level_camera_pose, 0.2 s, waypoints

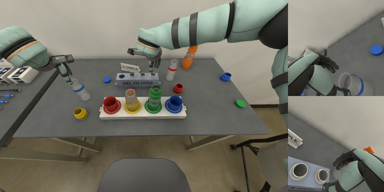R 52 324 410, 1 100 -1, 47 0 88, 44, tips 13 11 104, 18 68 105, 4 68 105. L -324 292 311, 0 100 0, 49 0 -87, 51, tips 13 -8 105, 18 -71 106, 4 -71 105. Base. Head 0 43. Camera 441, 0 81 59, 100 0 0
R513581352501600499547500588044t500500500i500500500m500500500 L419573328500600500549500413051t500500500i500500500m500500500 B500500500 E500500

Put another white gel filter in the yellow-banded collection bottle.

R513586354500600500536500593044m500499500 L419573328500600500549500413050 E501500
